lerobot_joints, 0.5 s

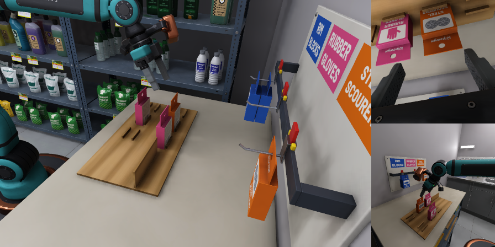R joints 5 -9 103 -10 59 21, 665 -84 188, 43 -19 -88, 39 92 -1, 84. Camera 643 -777 481, 14 82 -55, 99 -12 6
{"j1.pos": 4.7, "j2.pos": -8.5, "j3.pos": 103.0, "j4.pos": -10.3, "j5.pos": 59.0, "j6.pos": 21.3, "grip.pos": 76}

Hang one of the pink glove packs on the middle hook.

{"j1.pos": -1.1, "j2.pos": -17.1, "j3.pos": 112.2, "j4.pos": -12.5, "j5.pos": 59.7, "j6.pos": 27.3, "grip.pos": 76}
